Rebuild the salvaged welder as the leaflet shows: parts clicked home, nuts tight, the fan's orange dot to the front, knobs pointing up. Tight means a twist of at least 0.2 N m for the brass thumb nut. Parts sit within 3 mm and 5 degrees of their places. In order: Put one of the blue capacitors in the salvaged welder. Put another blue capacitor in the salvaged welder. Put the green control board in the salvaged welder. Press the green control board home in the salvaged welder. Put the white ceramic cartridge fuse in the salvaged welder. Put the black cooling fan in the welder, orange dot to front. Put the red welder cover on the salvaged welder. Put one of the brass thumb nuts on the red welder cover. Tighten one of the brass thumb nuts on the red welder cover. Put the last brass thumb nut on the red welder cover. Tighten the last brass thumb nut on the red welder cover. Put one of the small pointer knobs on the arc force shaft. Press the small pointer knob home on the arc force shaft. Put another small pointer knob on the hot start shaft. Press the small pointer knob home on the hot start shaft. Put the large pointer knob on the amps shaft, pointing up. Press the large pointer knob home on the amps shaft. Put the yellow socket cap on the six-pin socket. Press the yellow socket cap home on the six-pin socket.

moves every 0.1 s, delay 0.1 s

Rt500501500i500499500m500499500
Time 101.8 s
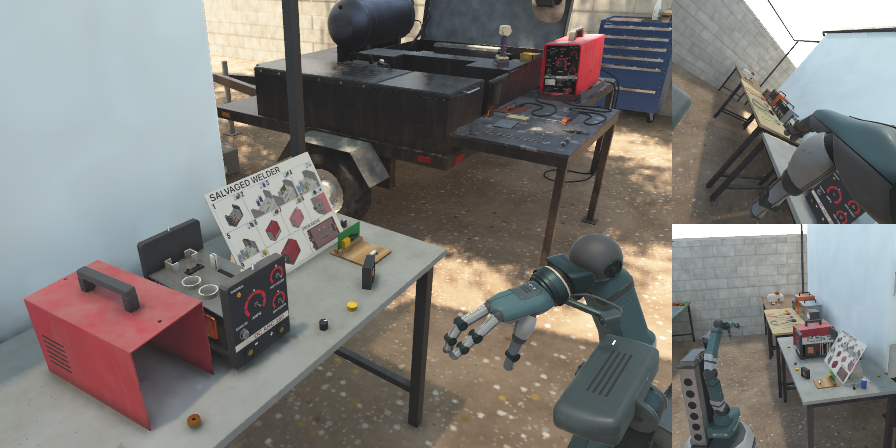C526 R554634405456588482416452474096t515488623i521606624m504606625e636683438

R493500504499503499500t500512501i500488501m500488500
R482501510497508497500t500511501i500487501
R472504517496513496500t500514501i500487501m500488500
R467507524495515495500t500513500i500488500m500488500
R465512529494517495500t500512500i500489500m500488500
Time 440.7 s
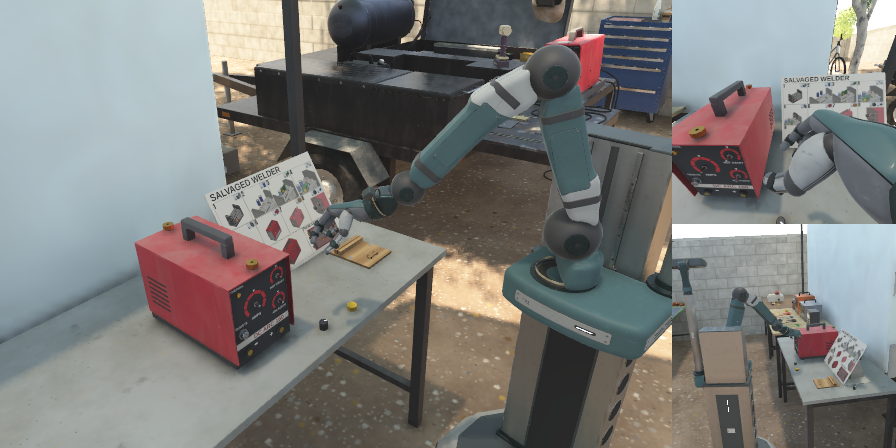C526 R490645512442571460443499582025t515519624i515574625m506543574e599545497

R514559507498504502500
R514559507498504502500
R513554506498503502500
R511549505499503502500
R509540504499502502500
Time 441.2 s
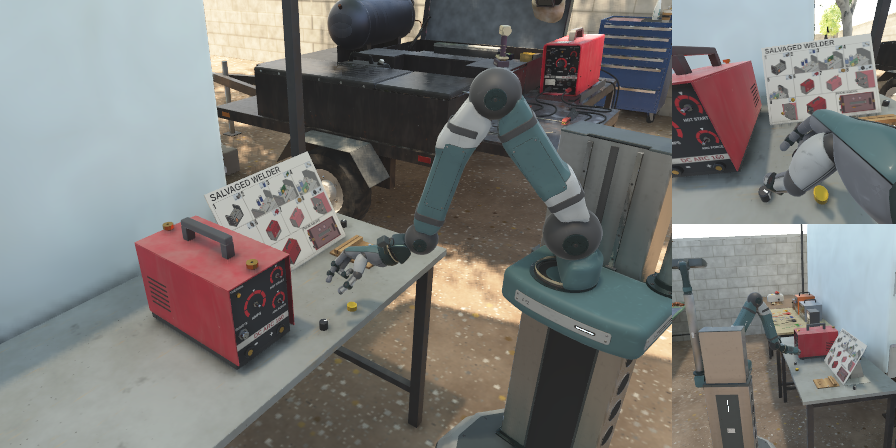C526 R497674515436567462448500586025t515519624i515574625m506543574e576556504

R508531503499502501500
R505517502
hold
hold
hold
hold
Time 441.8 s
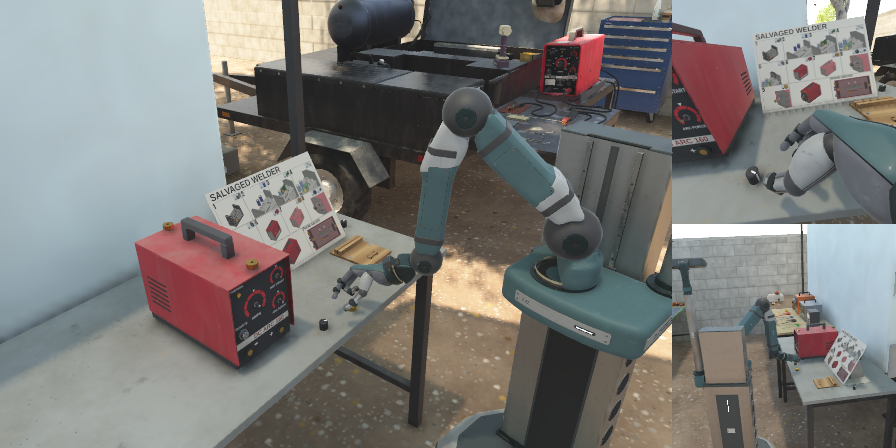C526 R500685516435566463450500587025t515519624i515574625m506543574e565566508

hold
R494505497500499500500
R489511493500498501500
R487514491500497501500
R487513490
R488512490500497500500
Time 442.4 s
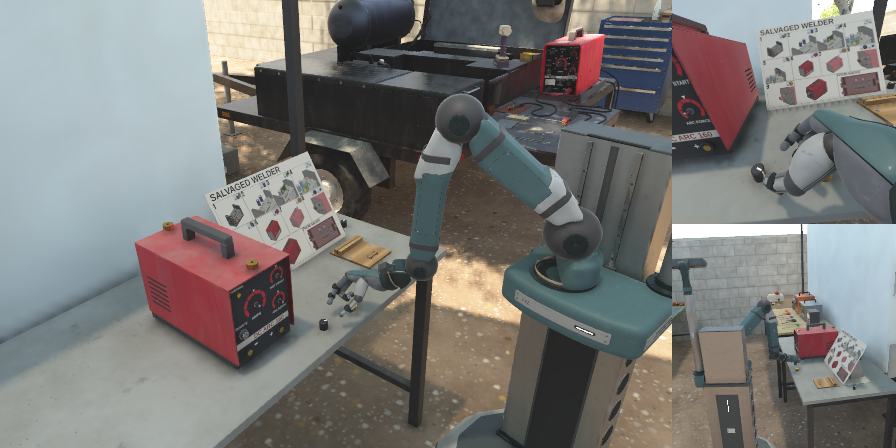C526 R496689514435565461448499586025t515519624i515574625m506543574e561570507

R488512491500498500500
R490510493500498500500
R492508494
R494506496500499500500
R496504497
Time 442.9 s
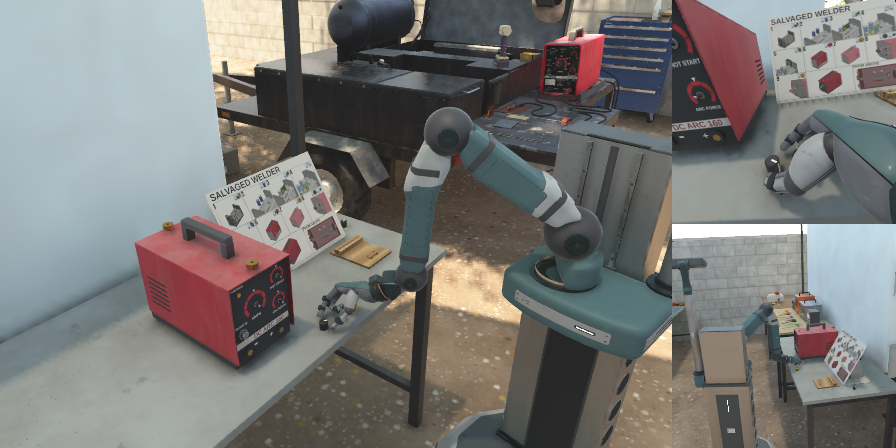C526 R491695509437565458445500583025t515519624i515574625m506543574e555576506

hold
hold
Rt500505500i500496500
hold
Ri500496500
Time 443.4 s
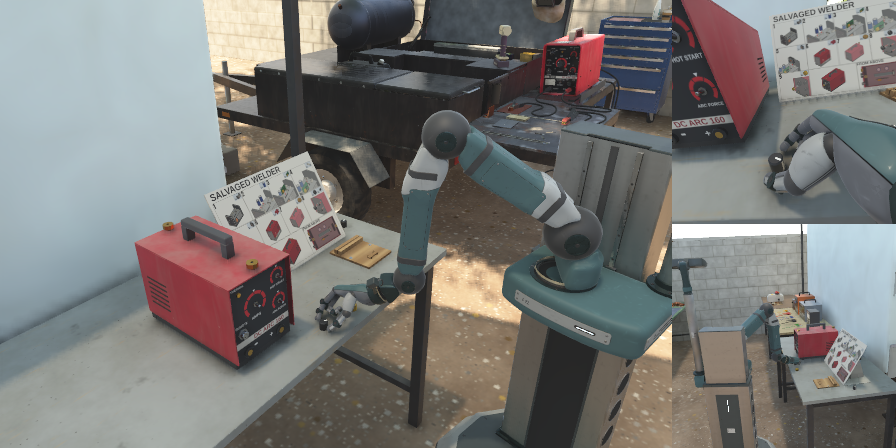C526 R490696508437565458444500583022t515521624i515573625m506543574e554577505

Rt500504500i500496500
Ri500496500
Rt500503500i500496500
Rt500504500i500496500
Ri500496500
